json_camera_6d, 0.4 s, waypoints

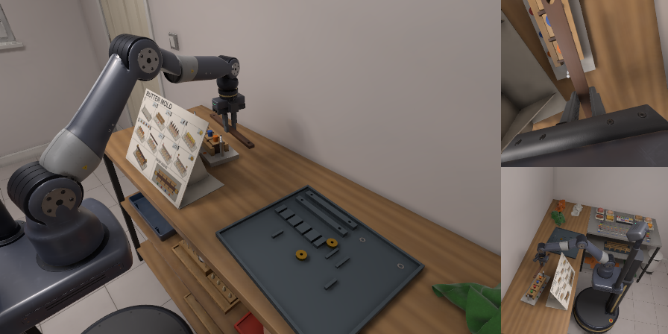R -77 -148 1081, 1 82 57, 85 -31 43, 21. Base. Camera 649, 0 -82 -57
{"arm": {"position": [-0.077, -0.148, 1.081], "rotation": [-0.528, -0.479, 0.701, 0.849, -0.306, 0.431], "gripper": 0.021}, "base": [0.000, 0.000, 0.000]}

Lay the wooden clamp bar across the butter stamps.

{"arm": {"position": [-0.169, -0.207, 1.171], "rotation": [-0.522, -0.480, 0.705, 0.853, -0.303, 0.425], "gripper": 0.011}, "base": [0.000, 0.000, 0.000]}
